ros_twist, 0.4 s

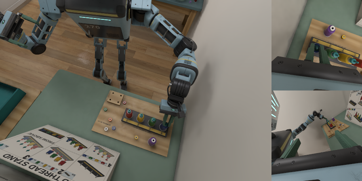R 380 -245 315, 26 96 -11, 89 -28 -36, 110. L 667 434 104, 50 -6 -86, -12 -99 0, 16. Base. Camera 860 258 778, -47 1 -88, -9 99 6

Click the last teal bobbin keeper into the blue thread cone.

right_twist: {linear: {x: 0.000, y: 0.000, z: 0.000}, angular: {x: 0.00, y: 0.00, z: 0.00}}
right_gripper: {position: 0.110}
left_twist: {linear: {x: 0.001, y: -0.001, z: -0.020}, angular: {x: -0.01, y: 0.01, z: 0.00}}
left_gripper: {position: 0.000}
cmd_vel: {linear: {x: 0.000, y: 0.000}, angular: {z: 0.000}}
